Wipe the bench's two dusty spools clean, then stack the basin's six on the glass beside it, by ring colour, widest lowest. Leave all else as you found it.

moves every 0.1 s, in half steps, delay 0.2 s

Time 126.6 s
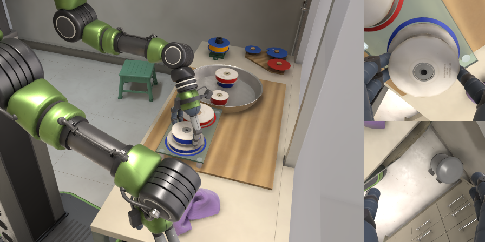C538 R494660351508600495559491420126t500425646i512574647m488574647e426578379 L509672456499600500549500413085t500551645i512449646m488450647e422608507

hold
L496502501
hold
hold
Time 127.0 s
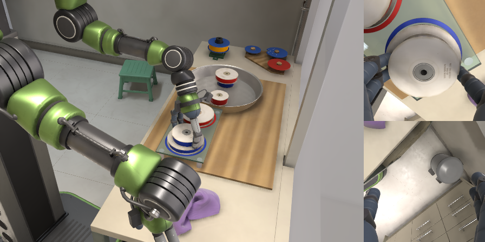C538 R494660351508600495559491420126t500425646i512574647m488574647e426578379 L509674456499600500549500413085t500551645i512449646m488450646e423608507

L498500501t500494500i500505500m500505500
Lt500500501i500500501m500500501
L498498501t500502500i500499500m500499500
Lt500503500i500498500m500497500
Lt500503500i500497500m500496500
L498496501t500507500i500493500m500493500
L499484503t500512500i500488500m500488500
L500466506500498500500
L507448523499494498500m500494500
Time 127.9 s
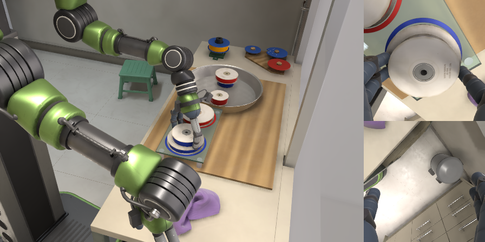C538 R494660351508600495559491420126t500425646i512574647m488574647e426578379 L509674456499600500549500413098t500558646i512442647m488443647e422608507

L515440543500488500500
L528454575500480500500
L539472603500472500500
L546492622500466500500
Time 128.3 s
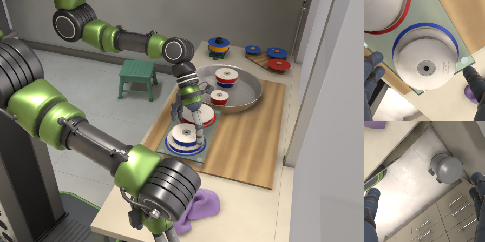C538 R494660351508600495559491420126t500425646i512574647m488574647e426578379 L511667459500600500551500414114t500566645i512435646m488435647e421608508

L552500632502464499500
L554504636502462499500
L554504636502462499500
L554504636502462499500
